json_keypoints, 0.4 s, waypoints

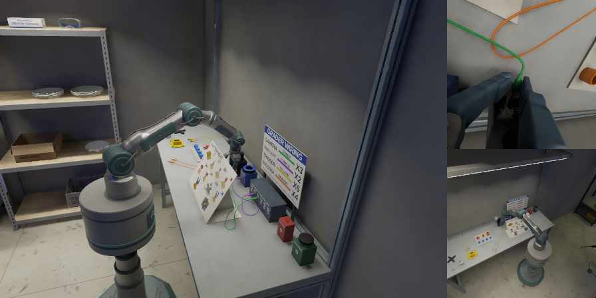R 598 448 55, -9 32 -94, -28 90 34, 18. Base. Camera 467 -1185 957, 4 90 -43, 100 -3 3
{"arm": {"points": [609.3, 408.8, 168.5, 603.7, 430.7, 49.1, 593.1, 464.6, 61.8]}, "base": [0.0, 0.0, 0.000]}

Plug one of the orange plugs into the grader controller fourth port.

{"arm": {"points": [611.6, 401.8, 189.9, 605.6, 424.0, 70.6, 595.1, 457.9, 83.4]}, "base": [0.1, 0.1, 0.000]}
